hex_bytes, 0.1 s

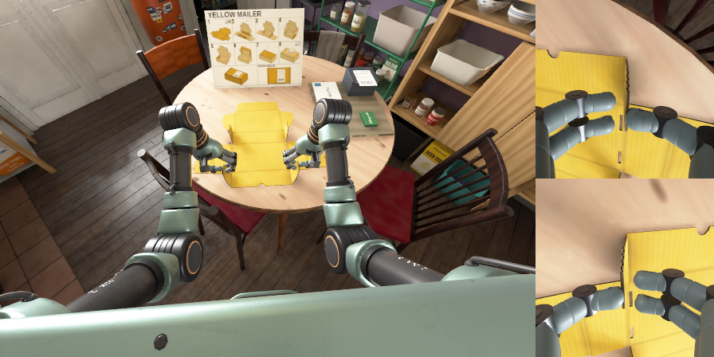R 99 581 425, -25 97 3, -97 -24 -7, 8, tips 0 -10 124, 12 16 131, -12 16 130. L -143 581 409, 29 96 3, -95 29 -5, 8, tips 0 10 124, 12 -15 131, -12 -16 130. Base. Camera 1395, 0 84 54, 100 0 0

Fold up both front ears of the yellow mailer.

8068838117B683680EECD8007E981380080080080080080080178181386082C7F4EE0800817815800800800800800800800800800
